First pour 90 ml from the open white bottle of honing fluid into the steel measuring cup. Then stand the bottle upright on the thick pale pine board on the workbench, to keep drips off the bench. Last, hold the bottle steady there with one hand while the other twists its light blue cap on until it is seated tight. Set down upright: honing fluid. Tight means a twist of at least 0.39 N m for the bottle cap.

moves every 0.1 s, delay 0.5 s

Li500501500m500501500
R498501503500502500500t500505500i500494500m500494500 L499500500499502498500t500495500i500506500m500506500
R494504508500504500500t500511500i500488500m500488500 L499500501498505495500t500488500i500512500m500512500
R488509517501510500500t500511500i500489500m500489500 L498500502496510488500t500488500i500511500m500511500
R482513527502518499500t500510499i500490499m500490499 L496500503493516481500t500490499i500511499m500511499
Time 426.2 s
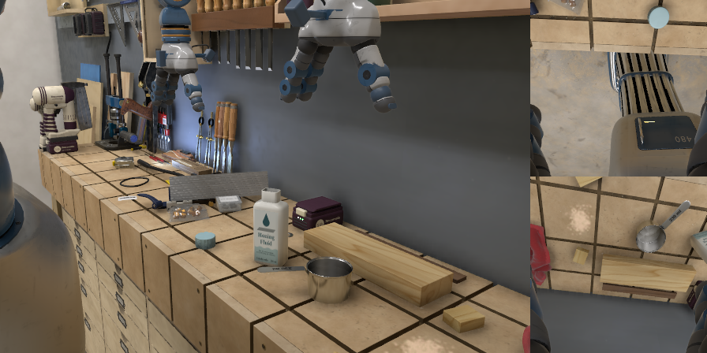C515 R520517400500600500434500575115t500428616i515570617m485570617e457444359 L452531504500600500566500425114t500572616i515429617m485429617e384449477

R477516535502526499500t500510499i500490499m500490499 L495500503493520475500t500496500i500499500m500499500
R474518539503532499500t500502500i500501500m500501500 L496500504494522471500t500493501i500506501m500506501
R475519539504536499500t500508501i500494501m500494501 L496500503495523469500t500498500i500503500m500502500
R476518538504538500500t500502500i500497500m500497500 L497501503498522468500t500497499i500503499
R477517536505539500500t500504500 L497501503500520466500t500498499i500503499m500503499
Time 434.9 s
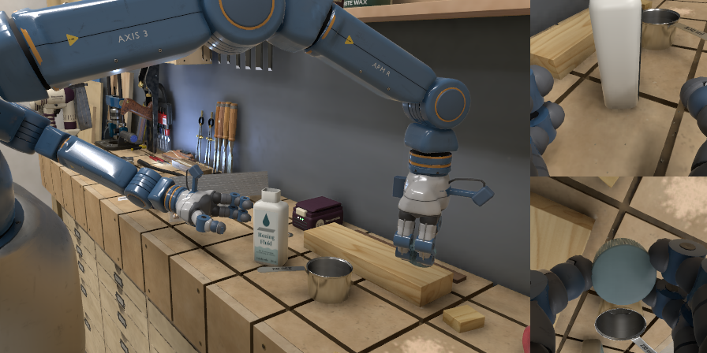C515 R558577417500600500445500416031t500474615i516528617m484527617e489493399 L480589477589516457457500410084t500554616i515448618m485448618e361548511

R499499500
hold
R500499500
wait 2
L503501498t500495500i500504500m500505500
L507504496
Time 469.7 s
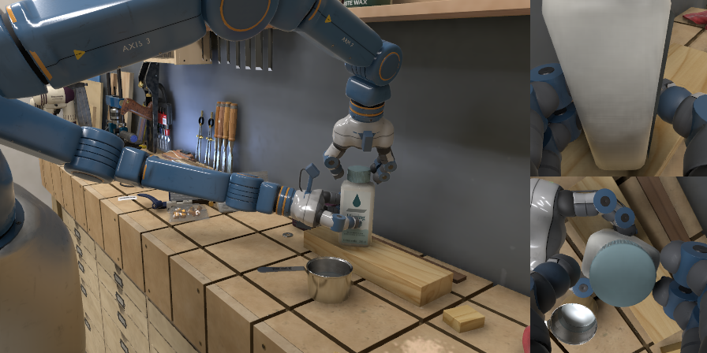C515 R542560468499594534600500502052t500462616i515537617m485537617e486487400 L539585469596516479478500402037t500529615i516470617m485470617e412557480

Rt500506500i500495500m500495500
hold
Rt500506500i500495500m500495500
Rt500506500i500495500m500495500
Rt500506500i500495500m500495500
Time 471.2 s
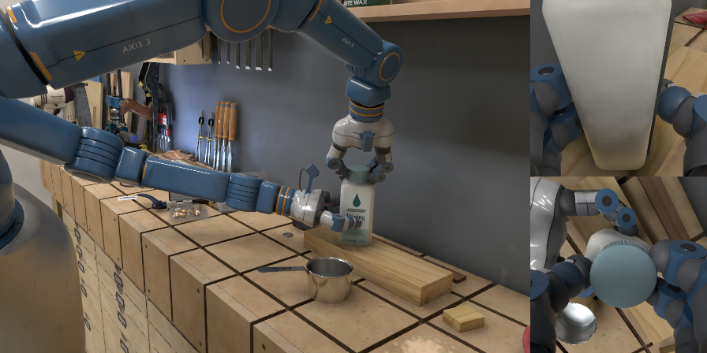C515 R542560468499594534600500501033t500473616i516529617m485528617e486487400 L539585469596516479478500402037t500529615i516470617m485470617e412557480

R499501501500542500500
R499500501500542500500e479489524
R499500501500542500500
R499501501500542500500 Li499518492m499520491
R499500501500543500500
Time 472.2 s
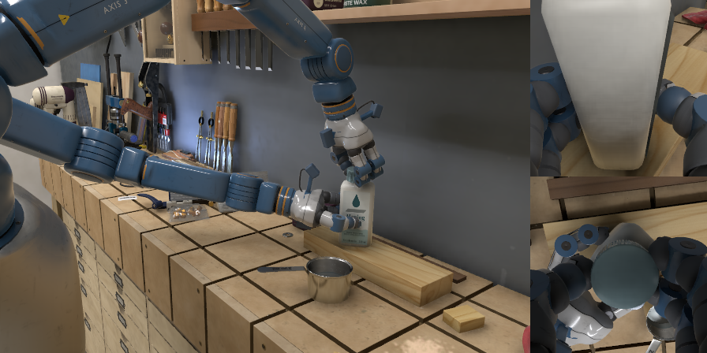C515 R541561469532594512535500406031t500474615i518528617m486529617e471476416 L539585469596516478478500403037t500529615i516470617m486469618e412557480

hold
hold
Rt500509496i494490496m498488496
Rt500501500i500499500m500499500
Rt500499500i500501500m500501500
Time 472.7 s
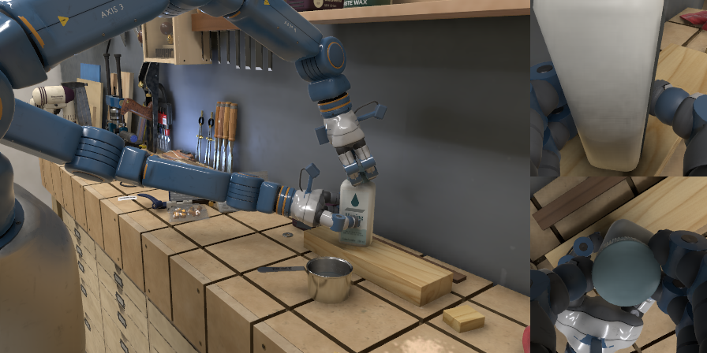C515 R541561469534594501503500400031t500475614i522527617m490531618e466480424 L540585469596516477477500403036t500527613i517469618m487467618e412556480

Rt500499500i499502500m499501500
R500500499t500498500i498502500m499502500 L499500500
Rt500497500i498502500m499503500
Rt500489501i497509500m498507500
Rt500484501i493512500m497508500
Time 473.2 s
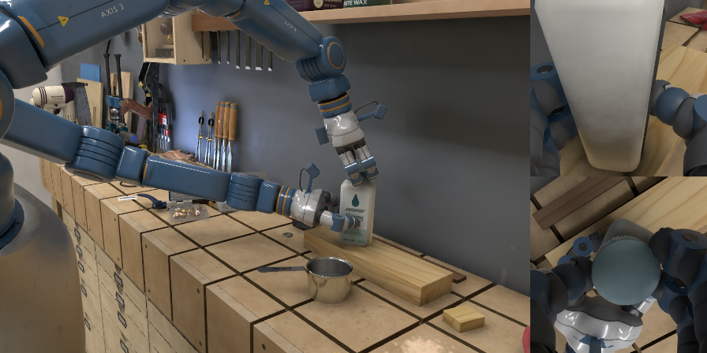C515 R541561469534594501503500400033t500474614i524528617m491532618e466480424 L540585469596516477477500403036t500527613i517469618m487468618e412556480

Rt500483501i493509500m496506500
Rt500490500m497503499
Rt500498500 Lt500481491i499519491m499520491
hold
Rm499501500
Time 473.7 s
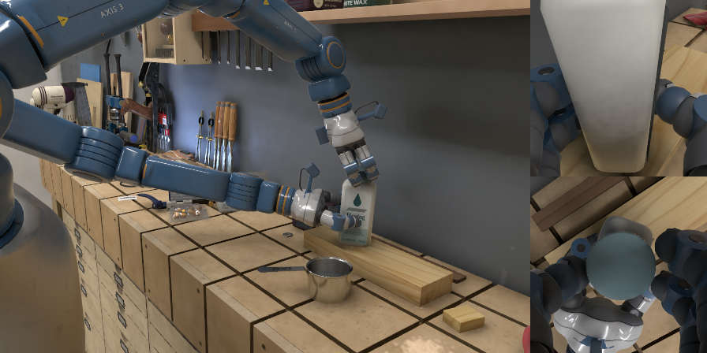C515 R541561469534594500501500400045t500467615i522534618m489536618e466480424 L540585470596516479479500402037t500529615i515469618m485469617e412556480

Ri499500500
Rt500501500
hold
R500497499
R500493499
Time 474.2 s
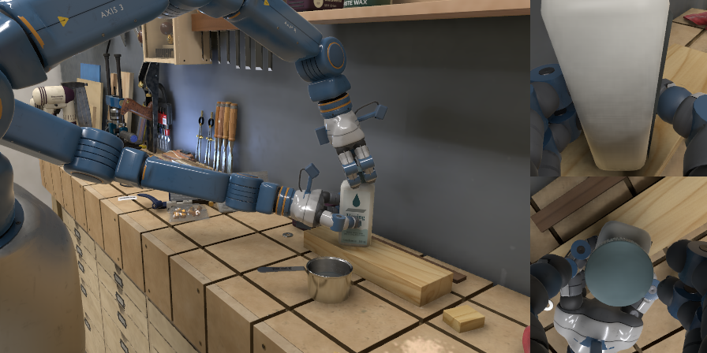C515 R541561469534594500501500400061t500457616i516541618m485540617e466481424 L539585470596516479479500402037t500529615i515470617m485470617e412557480

R499487497
R497481494
R495479485
R492483473
R490488465
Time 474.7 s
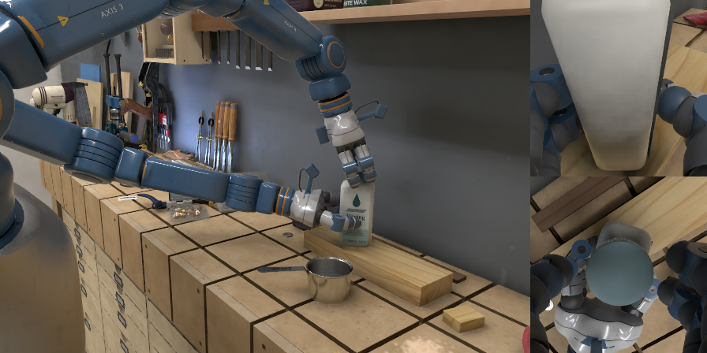C515 R541560469534594500501500400060t500458616i515541618m485541617e466480424 L539585469596516479479500402037t500529615i515470617m485470617e412557480

R490491463
R490494464
R491495468
R493496476
R496497484
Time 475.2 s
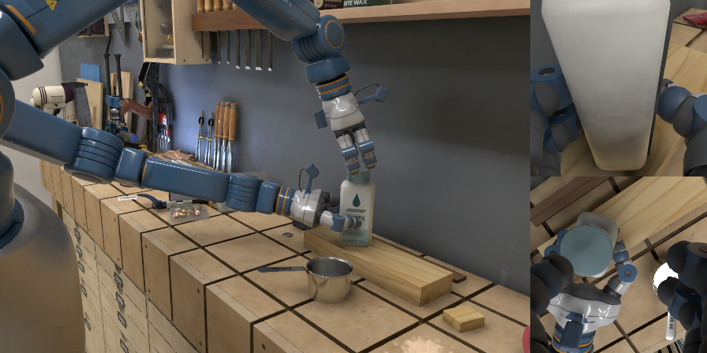C515 R538551458534594500501500400060t500458616i515541618m485541617e462467417 L539585469596516479479500402037t500529615i515470617m485470617e412557480

R497499492
hold
hold
R500499500
hold
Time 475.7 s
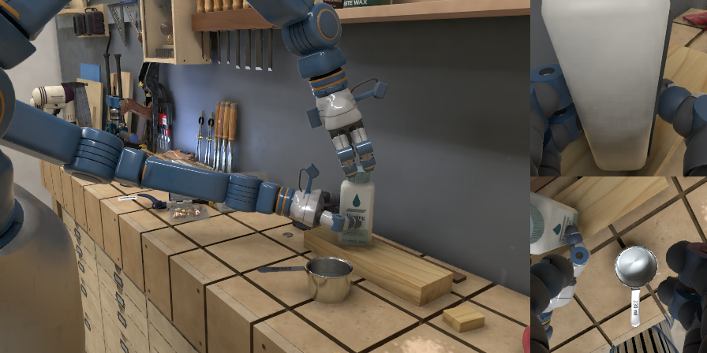C515 R534548443534594501501500400060t500458616i515541618m485541617e459457409 L539585469596516479479500402037t500529615i515470617m485470617e412557480

hold
hold
hold
R500499500
hold
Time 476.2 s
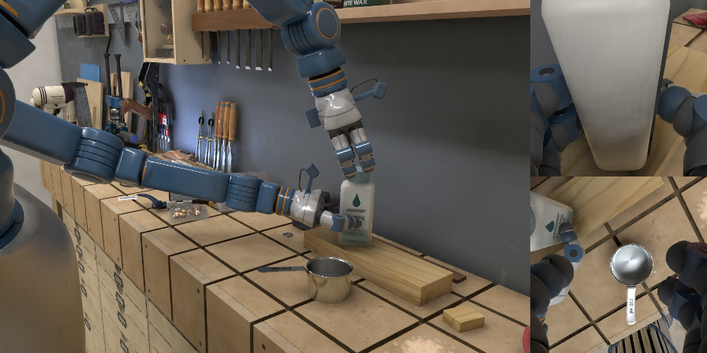C515 R534548443534594500501500400060t500458616i515541618m485541617e459456408 L539585469596516479479500402037t500529615i515470617m485470617e412557480

hold
R500500499
Lt500485493i500515494m500515494
Lt500495498i500505498m500505498
Lt500501500i500499500m500499500
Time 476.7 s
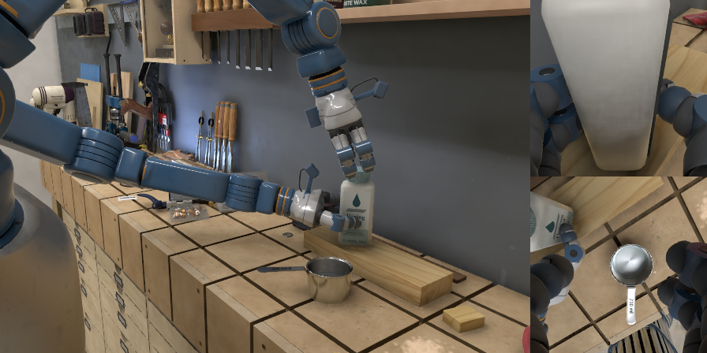C515 R534548443534594500501500400060t500458616i515541618m485541617e459456408 L539585469596516479479500402037t500529615i515470617m485470617e412557480

Lt500501500
Lt500501500i500498500m500498500
Lt500502500i500498500m500498500
Lt500506500i500494500m500495500
Lt500513500i500489500m500489500
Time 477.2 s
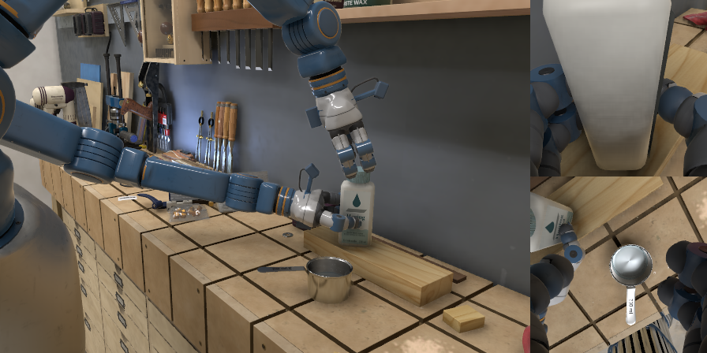C515 R534548443534594500501500400060t500458616i515541618m485541617e459457408 L539585469596516479479500402039t500531615i515469617m485469617e412557480

Lt500517500i500485500m500485500
Lt500514501i500487500m500486500
hold
Lt500505500
hold
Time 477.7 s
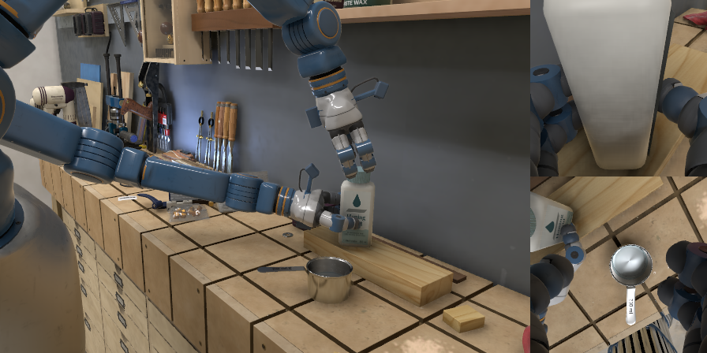C515 R534548443534594500501500400060t500458616i515541618m485541617e459457408 L539585469596516479479499402047t500535615i515465618m485465617e412557480

hold
Li500499500
hold
hold
L500499500
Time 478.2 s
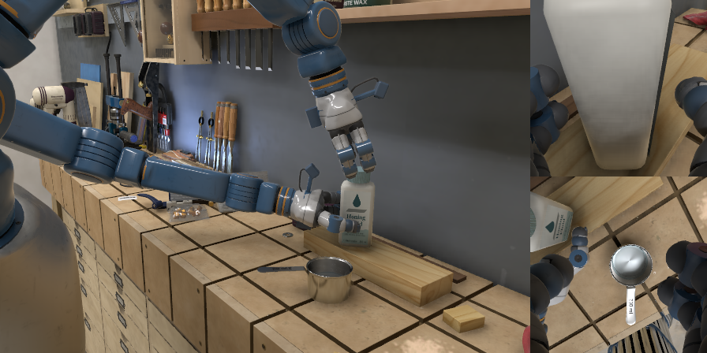C515 R534548443534594500501500400060t500458616i515541618m485541617e459457408 L539585469596516479479499402077t500551616i515451618m485450618e412557480

L499499500
L495498501
L489497502
L480494504
L472492507
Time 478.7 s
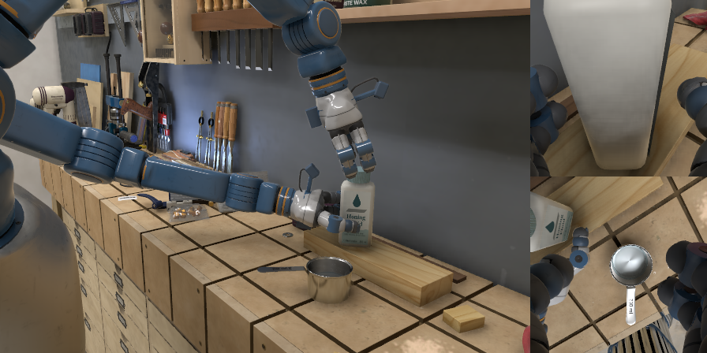C515 R534548443534594500501500400060t500458616i515541618m485541617e459457408 L539585469596516479479499402079t500552616i515451618m485450617e412557480

L465488508
L463485508
L465484507
L470485506
L479488504
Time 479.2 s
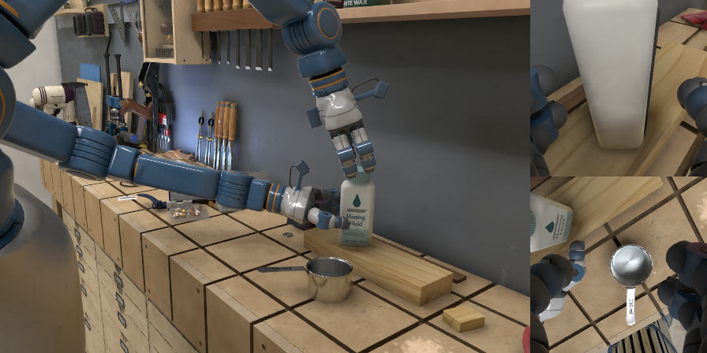C515 R534548442534594500501500400060t500458616i515541618m485541617e459457408 L533583471596516479479500402079t500552616i515451618m485450617e407557486

L488492502
L495497501
hold
hold
hold
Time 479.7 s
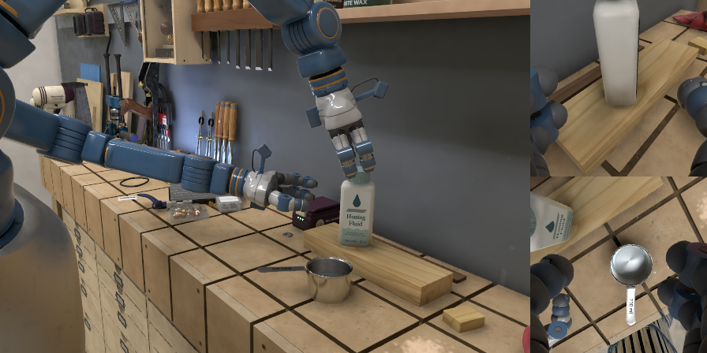C515 R534548443534594500501500400060t500458616i515541618m485541617e459457408 L514575475597516479479499402079t500552616i515451618m485450617e387552503

hold
hold
hold
hold
hold
